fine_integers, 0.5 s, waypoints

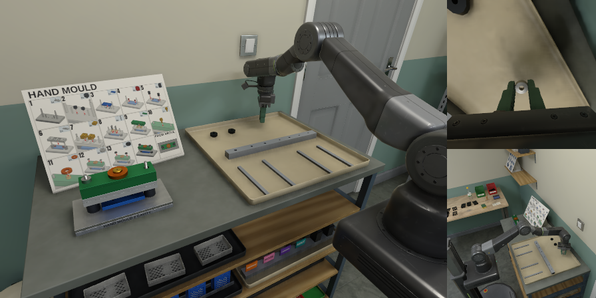R 799 -106 44, 0 0 -100, 86 -50 0, 21. Base. Camera -113 575 499, 77 -42 -48, -46 -89 3
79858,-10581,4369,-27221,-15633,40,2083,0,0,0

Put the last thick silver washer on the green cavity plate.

75519,-1571,10369,-27219,-15641,55,22,-7,1,-1
